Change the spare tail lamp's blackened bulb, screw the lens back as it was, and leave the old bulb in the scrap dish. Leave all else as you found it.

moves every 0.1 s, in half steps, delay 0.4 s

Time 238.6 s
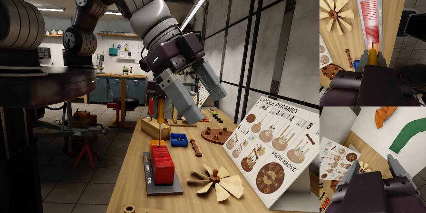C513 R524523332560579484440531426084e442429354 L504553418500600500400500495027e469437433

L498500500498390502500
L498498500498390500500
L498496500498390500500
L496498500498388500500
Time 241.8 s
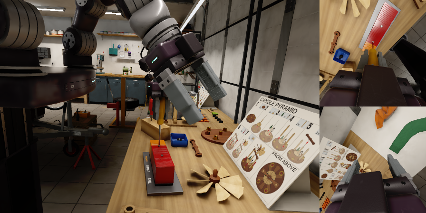C513 R524523332560579484440531426084e442429353 L504554418500600500403500477027e469438432

L498504502502616496500
L498504502502616496500
L500504502502614498500
L500504502502614498500
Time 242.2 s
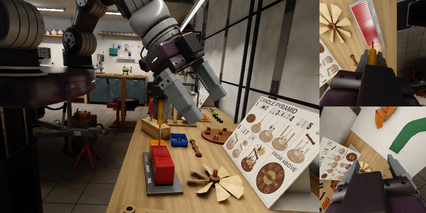C513 R524523332560579484440531426084e442429353 L504554418499600499413500548027e470438433

L500504502502608498500
L498504502500570498500
L498504502500528498500
hold
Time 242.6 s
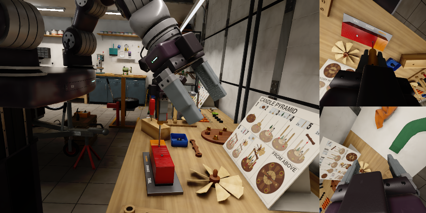C513 R524523332560579484440531426084e442429353 L504554418499600500487500599027e470438432

hold
L498498502500496498500
L498492502500484498500
L498492502500448500500
